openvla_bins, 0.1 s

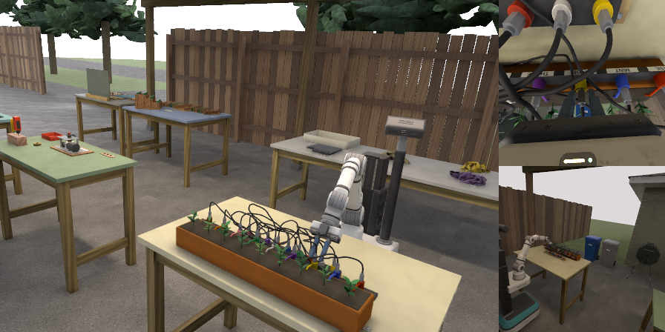R 246 330 1359, -40 87 -27, 82 22 -53, 25. Base. Camera 816, 6 -96 -29

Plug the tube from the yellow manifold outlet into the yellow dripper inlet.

131 120 129 127 130 128 115 128 128 128
